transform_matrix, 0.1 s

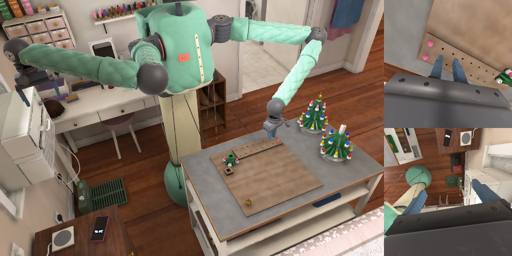R 289 -751 1394, 0 0 -100, 0 -100 0, 110. L 575 258 884, 0 0 -100, 14 -99 0, 24. Base. Camera 1425 -605 1977, -70 31 -65, 47 88 -9
right matrix: 1.000 0.000 -0.002 0.289 0.000 -1.000 0.001 -0.751 -0.002 -0.001 -1.000 1.394; gripper: 0.110
left matrix: 0.990 0.138 -0.004 0.575 0.138 -0.990 -0.005 0.258 -0.004 0.004 -1.000 0.884; gripper: 0.024
base: 0.000 0.000 0.000

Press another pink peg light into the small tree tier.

right matrix: 1.000 0.000 -0.002 0.290 0.000 -1.000 0.001 -0.750 -0.002 -0.001 -1.000 1.394
left matrix: 0.999 0.034 0.004 0.582 0.034 -0.999 -0.004 0.301 0.004 0.004 -1.000 0.874
